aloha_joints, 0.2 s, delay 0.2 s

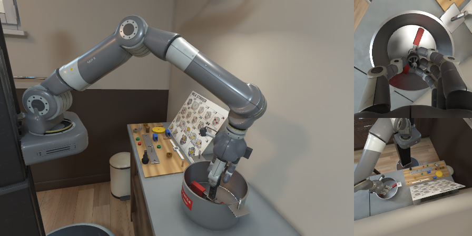R joints 33 48 -29 74 1 87 -113, 475 -465 125, -2 17 -99, 93 38 4, 31, tips 0 -26 176, 30 19 176, 0 28 179, -30 18 177. Torso joints 778. Camera 24 -788 525, 58 73 -36, 80 -59 9
[0.581, 0.832, -0.502, 1.297, 0.018, 1.517, -1.974, 0.20, 0.000, -0.026, 0.176, 0.030, 0.019, 0.176, 0.000, 0.028, 0.179, -0.030, 0.018, 0.177, 0.778]

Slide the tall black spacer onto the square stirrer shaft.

[0.584, 0.844, -0.497, 1.300, 0.029, 1.496, -1.969, 0.11, 0.000, -0.020, 0.174, 0.030, 0.019, 0.176, 0.000, 0.017, 0.176, -0.030, 0.018, 0.177, 0.778]
